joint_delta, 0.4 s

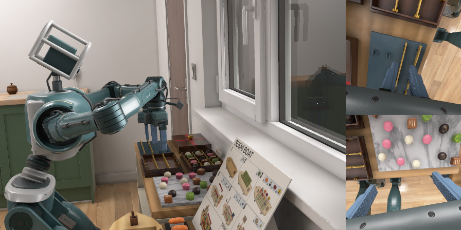R joints 110 56 -90 115 107 -100 51, 391 -228 164, 1 -1 -100, 17 -99 1, 110. L joints 98 57 -91 117 97 -93 -29, 398 226 84, 0 -1 -100, -100 -1 0, 22. Torso joints 273. Base. Camera 249 -1777 544, 12 98 -18, 99 -13 -5

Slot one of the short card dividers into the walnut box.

R497501498503497503501500 L476562472502462528438500 T503
